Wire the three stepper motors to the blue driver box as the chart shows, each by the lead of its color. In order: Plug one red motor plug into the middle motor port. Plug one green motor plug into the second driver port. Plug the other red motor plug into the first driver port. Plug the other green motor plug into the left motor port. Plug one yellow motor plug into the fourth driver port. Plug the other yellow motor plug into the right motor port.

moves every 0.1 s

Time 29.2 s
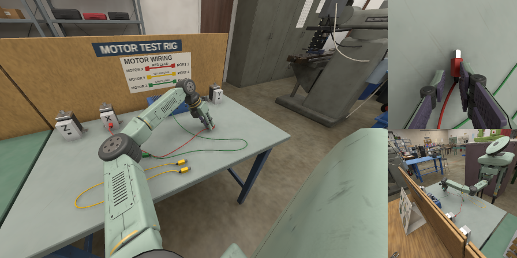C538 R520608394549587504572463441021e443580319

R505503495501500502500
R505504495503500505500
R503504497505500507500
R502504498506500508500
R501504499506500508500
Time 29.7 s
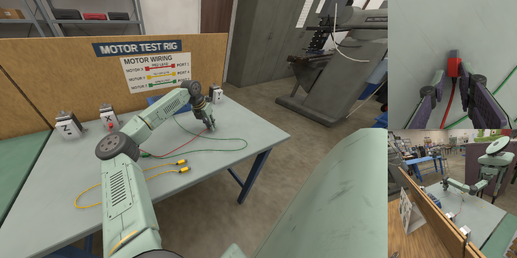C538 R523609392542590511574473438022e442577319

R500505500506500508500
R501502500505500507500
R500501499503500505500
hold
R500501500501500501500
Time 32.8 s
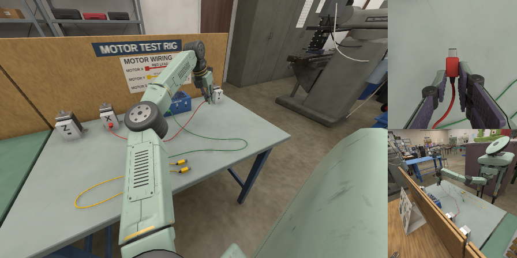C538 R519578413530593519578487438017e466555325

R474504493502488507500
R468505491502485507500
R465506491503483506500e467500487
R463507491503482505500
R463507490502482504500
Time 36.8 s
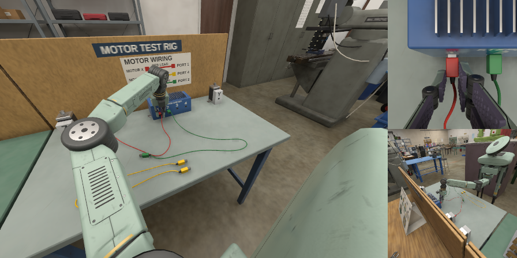C538 R451601413482594528590504544017e435559311

R496503508
R497503508
hold
R497502506
R498501506
R498500505
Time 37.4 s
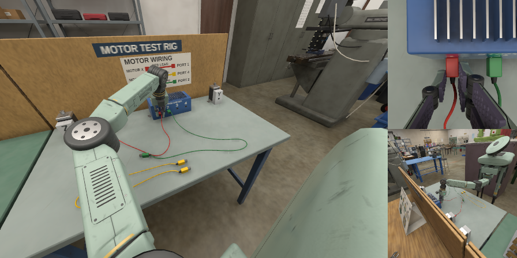C538 R450601414483595528590504543017e436559312

R500500502
R501500499502500500500
R501500498
hold
hold
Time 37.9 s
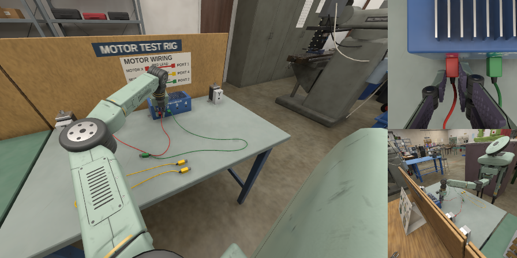C538 R451601413483594530590503543017e435559310

R502500499499500500511
hold
hold
hold
hold
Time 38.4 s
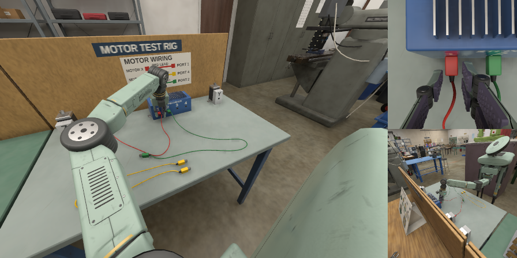C538 R451601413483594529590503543028e435559310

hold
R503489492500500500493
R507480482501498499500
R509478467505490496500
R508484455508481493500e468492466
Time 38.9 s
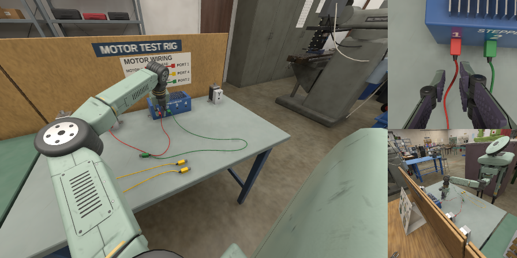C538 R454594403483593532585497552021e430555304

R506492450508476491500e466498461
R505498447508474489500
R504503447506474488500
R503505446505473488500
R503506447504473490500
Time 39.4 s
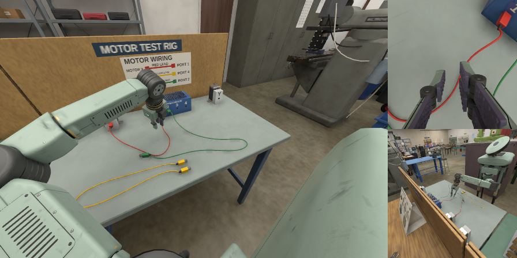C538 R457593374484591538549474583021e413554282

R503508447502472493500
R503509446502471496500
R502510448503472498500
R502512454504474501500
R501514463503478503500
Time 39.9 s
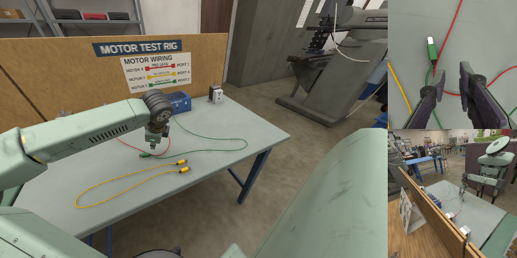C538 R458599347469589534502465594021e409550267

R501513475502484502500e502495498
R501511484502489502500e501499502
R501506493501494501500e501499503
R500502498
hold
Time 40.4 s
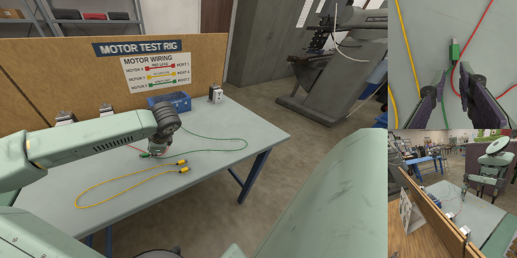C538 R458603341463587531490462592021e409548267

hold
R491506501
R483512502499499501500
R483512502
R490509502
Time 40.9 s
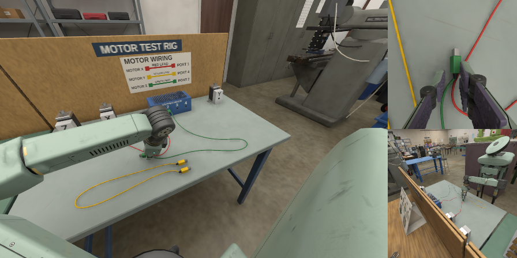C538 R452607341462587530489464593021e408550264

R496507501
R499506501499500500500
R500504502
R499502505500500500500
R499502507498500499500
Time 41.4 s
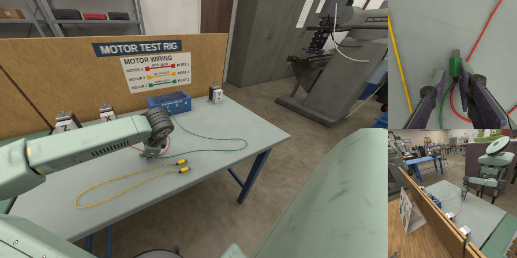C538 R452609343462587530489464593021e407551265

R499503507495500499500
R500503505492500499500
R500504503490500499500
R500504502489500498500
R500504501489500498500
